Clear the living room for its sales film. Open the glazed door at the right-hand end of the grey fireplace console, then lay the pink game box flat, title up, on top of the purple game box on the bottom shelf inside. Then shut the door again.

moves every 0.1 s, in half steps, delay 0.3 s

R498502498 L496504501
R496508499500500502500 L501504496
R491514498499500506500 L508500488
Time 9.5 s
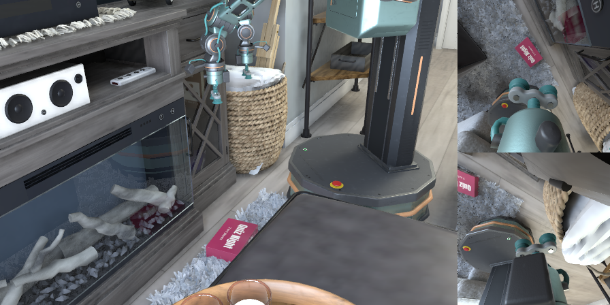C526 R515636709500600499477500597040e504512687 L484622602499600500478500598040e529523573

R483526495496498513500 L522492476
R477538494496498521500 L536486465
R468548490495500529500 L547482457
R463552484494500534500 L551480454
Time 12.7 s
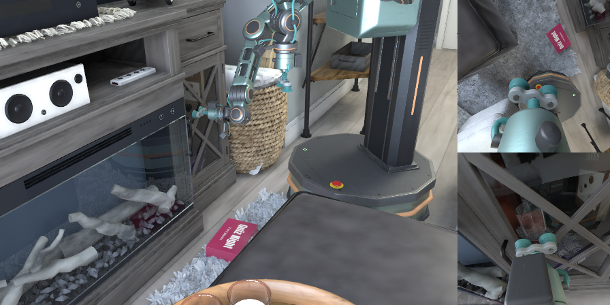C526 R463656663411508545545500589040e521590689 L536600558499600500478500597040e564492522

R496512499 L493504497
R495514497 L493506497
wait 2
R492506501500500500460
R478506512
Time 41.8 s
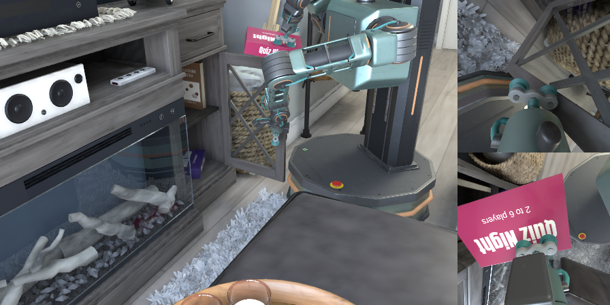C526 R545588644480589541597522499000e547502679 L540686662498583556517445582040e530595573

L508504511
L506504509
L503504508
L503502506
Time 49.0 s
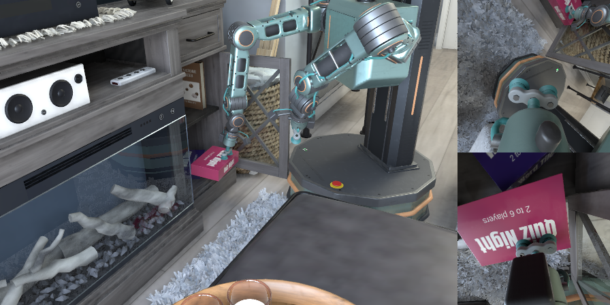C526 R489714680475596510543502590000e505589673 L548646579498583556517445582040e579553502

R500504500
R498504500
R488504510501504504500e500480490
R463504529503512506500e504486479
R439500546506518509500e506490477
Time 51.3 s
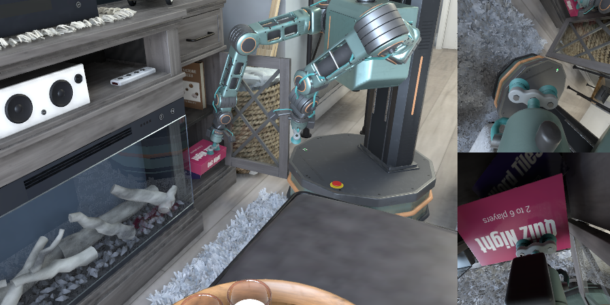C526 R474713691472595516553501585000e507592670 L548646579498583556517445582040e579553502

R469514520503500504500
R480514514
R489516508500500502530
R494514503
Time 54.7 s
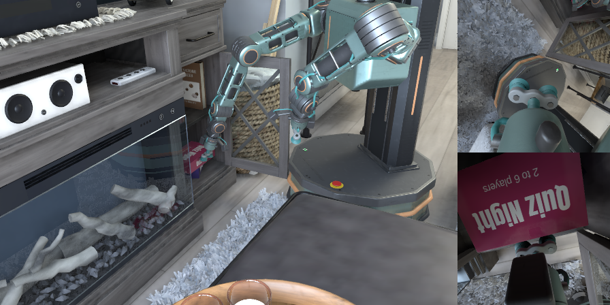C526 R466722692469593519553500585040e509603672 L548646579498583556517445582040e579553502

R492504503
R502500498
R512494490
R529478479500498498500
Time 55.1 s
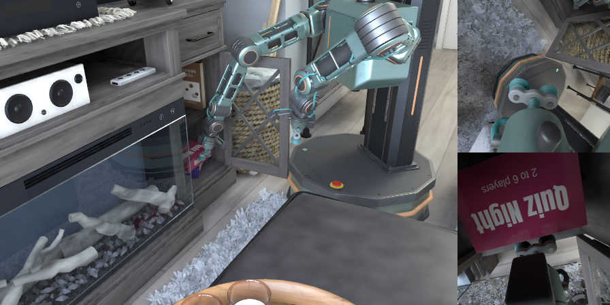C526 R464722694469593519553500585040e508604674 L548646580498583556517445582040e579553502

R542458472
R546434475502496498500
R544416484502492498500
R544408486500492498500e502366477 Le521488492
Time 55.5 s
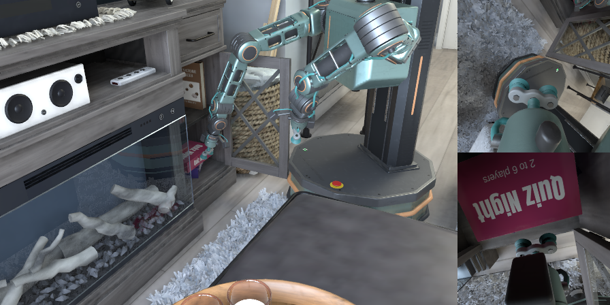C526 R469717691469593518552500585040e508600672 L548646580498583556517445582040e579553502

R544408486500492498500e502366500
R542406486500492498500e511366502
R542408484499492496500e522372496
R538416487501492496500e522380510
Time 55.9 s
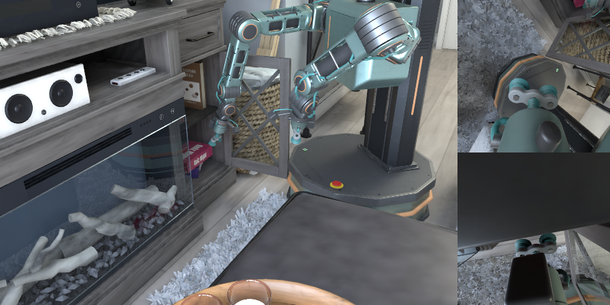C526 R479698687469594517548500588040e508579665 L548646579498583556517445582040e579553502

R533430490502494498500e522398518
R523452492500496498500
R513472494
R504490497
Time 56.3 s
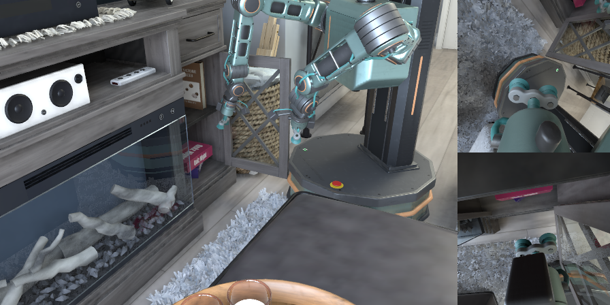C526 R488678684469594515542499591040e510557666 L548646579498583556517445582040e579553502

hold
hold
hold
R498498500 L498498500
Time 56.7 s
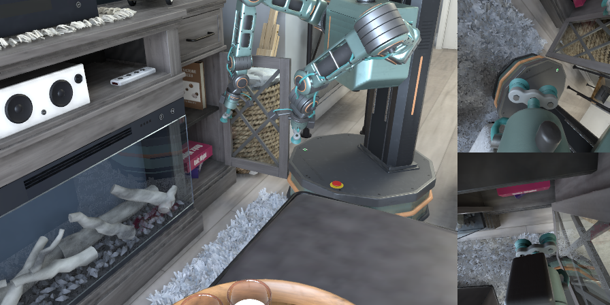C526 R491672683469594514541499591040e512548667 L548646579498583556517445582040e579553502

R498490500e509464496 L498490500e521480492
R498480498500498500500e509454496 L498480500e521470490
R498472498e508446499 L498472498e519458492
R498464500e510438498 L498464498e521450492
R498454500e512428500 L498454500e523444494
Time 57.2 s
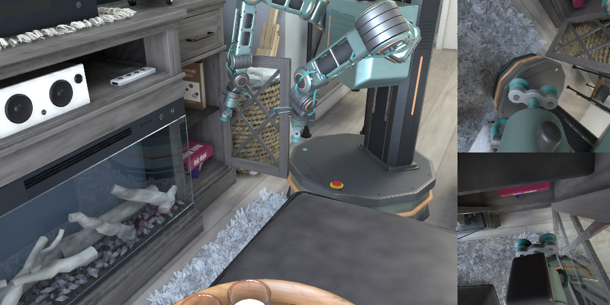C526 R491670683469594514541499591040e512547667 L548644580498583556517445582040e579552502

R498450498e514424499 L498450500e527442493
R498458498e512432500 L498458500e525448491
R498464500e510438498 L498464500e523452492
R498468500e510440498 L498468498e521454492
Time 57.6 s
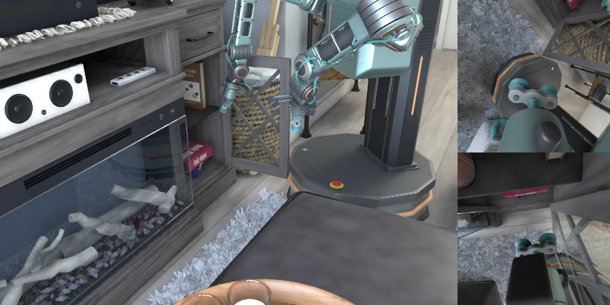C526 R491660683469594514540500592040e512538667 L548635580498583556517445582040e579543502

R498466498e510438498 L498464498e523452492
R498466498e510440498 L498464500e521452492
R498462500e510436498 L498462500e521450492
R498460500e510434498 L498462498e521448492
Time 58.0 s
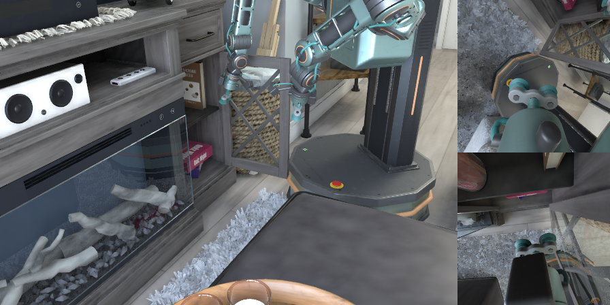C526 R491651683469594514540499592040e513528668 L549626579498583556517445582040e580534502

R498460498e510434498 L498460498e523446492
R498460498e510434498 L498458500e523448492
R498460500e510434498 L496458501e523448492
R498460500e510434498 L496460499e523448492
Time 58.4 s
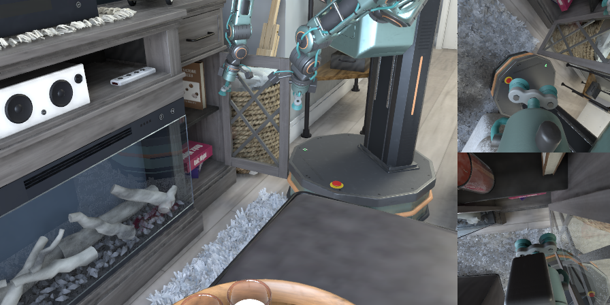C526 R491642683469594514540499592040e513519667 L549616579498583556517445582040e580525502

R498462498e510434498 L498462498e523448492
R498462498e510436498 L498462500e523448492
R498462500e512434498 L498460500e523448492
R496462501e510436498 L498462498e523450492
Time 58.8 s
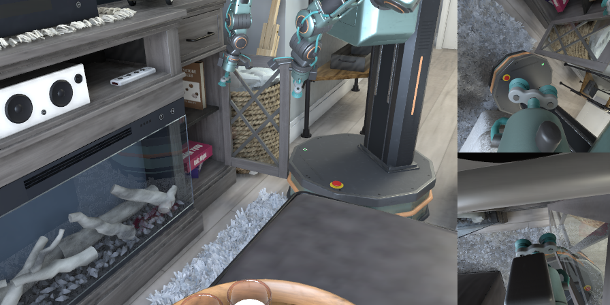C526 R491632683469594514540499592040e512510668 L548607580498583556517445582040e580515502

R496462499e510434498 L498462498e523450492
R498462498e510434498 L496462499e523450492
R498462498e512434498 L496462501e523450492
R498464500e512436498 L498464500e525452491
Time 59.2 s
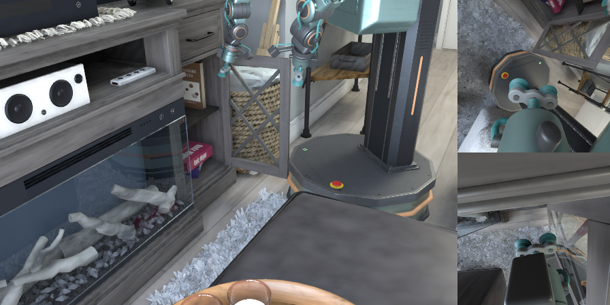C526 R491623683469594514540499592040e512500668 L549597580498583556517445582040e580506502

R498470500e509442496 L498468498e523456492
R496478499e505450495 L496478499e519462491
R496488499e506460497 L496488499e519472491
Re509472496
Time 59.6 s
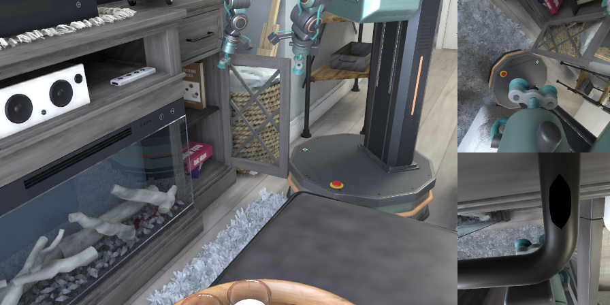C526 R491614683469594514540499592040e512491668 L549589580498583556517445582040e579497502

hold
hold
hold
hold
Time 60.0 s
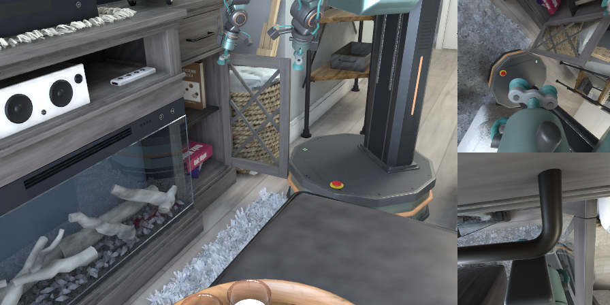C526 R491612683469594514540499592040e512488667 L548586580498583556517445582040e578493502

R503494504498500498500
R508480511493500497500
R518462521487498494500
R530448531482498491500
R541436545475496488500
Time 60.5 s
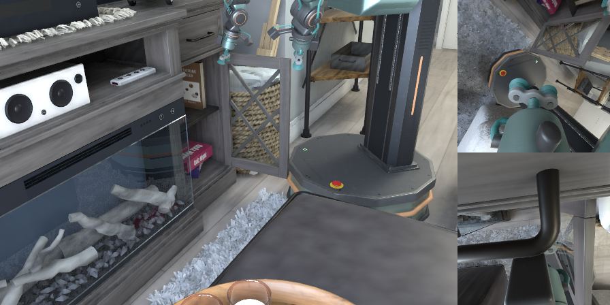C526 R492611683470594514540500592040e512487668 L548586579498583556517445582040e579493502

R549434558469496487500
R553448568466496490500
R556470573464496492500
R554508573467498498500
